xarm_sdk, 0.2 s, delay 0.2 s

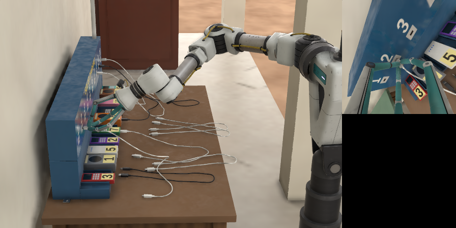R 794 -230 207, 79 -1 -61, -61 5 -79, 5, tips 0 -3 195, 12 4 198, -11 4 198. Base. Camera 651 1596 1052, -7 -91 -40, -100 8 0
arm.set_servo_cartesian([794.4, -229.8, 207.2, -127.6, 2.0, -92.1])
arm.set_gripper_position(25)
arm.move_thumb(0.0, -2.5, 195.1)
arm.move_index(11.7, 4.2, 197.9)
arm.move_middle(-11.2, 4.4, 197.9)
base.move(0.0, 0.0, 0.0)

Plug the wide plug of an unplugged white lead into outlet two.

arm.set_servo_cartesian([800.9, -230.4, 209.6, -130.2, 2.1, -92.1])
arm.set_gripper_position(42)
arm.move_thumb(0.0, 0.6, 194.2)
arm.move_index(-16.2, -3.7, 186.0)
arm.move_middle(15.7, -4.4, 186.0)
base.move(0.1, -0.1, 0.0)
